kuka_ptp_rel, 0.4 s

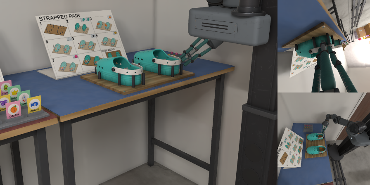R joints -33 105 104 19 -102 -123 -131, 451 -168 73, 38 71 -60, -90 13 -41, 29. Torso joints 871. Base. Camera -588 1031 449, 71 -63 -32, -66 -75 0

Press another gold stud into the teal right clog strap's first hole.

PTP_REL {A1 1.09, A2 -0.34, A3 -1.33, A4 0.89, A5 0.26, A6 -1.17, A7 0.43}
GRIP(28.7)
